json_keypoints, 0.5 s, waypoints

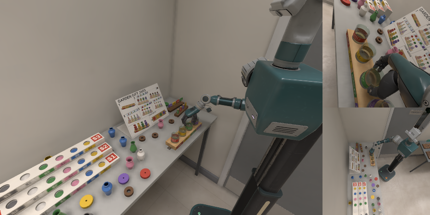R 300 -392 77, 0 1 -100, 94 34 0, 51, tips 14 12 124, 24 79 125, 5 78 125, -10 43 56, -22 42 51. Base. Camera 349 553 780, 15 -84 -53, -98 -19 3
{"arm": {"points": [299.4, -392.6, 197.1, 266.3, -403.8, 77.0, 332.8, -379.7, 77.2], "thumb": [13.9, 12.4, 124.5], "index": [23.6, 78.5, 125.4], "middle": [4.7, 77.9, 125.4], "ring": [-10.4, 43.0, 55.8], "little": [-22.1, 42.2, 51.0]}, "base": [0.0, 0.0, 0.000]}

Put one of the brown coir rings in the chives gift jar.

{"arm": {"points": [299.3, -392.7, 196.9, 259.1, -406.4, 76.8, 339.5, -377.4, 77.0], "thumb": [15.0, 7.0, 124.6], "index": [23.7, 86.7, 125.5], "middle": [6.1, 86.1, 125.5], "ring": [-10.3, 40.9, 61.5], "little": [-21.7, 40.4, 56.6]}, "base": [0.2, 0.0, 0.000]}
